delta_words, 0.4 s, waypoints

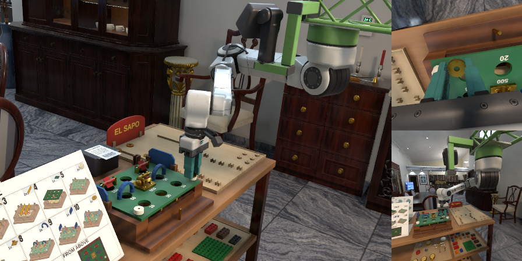R 34 585 1209, 0 100 0, -53 0 -85, 29. Base. Camera 720, 3 35 94, 100 -8 0

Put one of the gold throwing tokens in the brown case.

R left 23 down 30 near 80 tipaway 0 close 13 B500500500
